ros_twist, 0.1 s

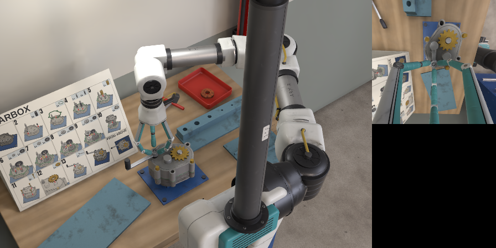R 475 -61 144, 0 0 -100, -90 44 0, 20, tips 0 -17 198, 14 9 199, -14 9 199. Base. Camera -408 406 1342, 56 -37 -74, -54 -84 1

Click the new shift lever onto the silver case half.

twist: {linear: {x: 0.002, y: 0.002, z: 0.152}, angular: {x: 0.00, y: 0.00, z: 0.00}}
gripper: {position: 0.044}
thumb: {thumb_x: 0.000, thumb_y: -0.066, thumb_z: 0.002}
index: {index_x: 0.053, index_y: 0.029, index_z: -0.003}
middle: {middle_x: -0.055, middle_y: 0.031, middle_z: 0.003}
cmd_vel: {linear: {x: 0.000, y: 0.000}, angular: {z: 0.00}}
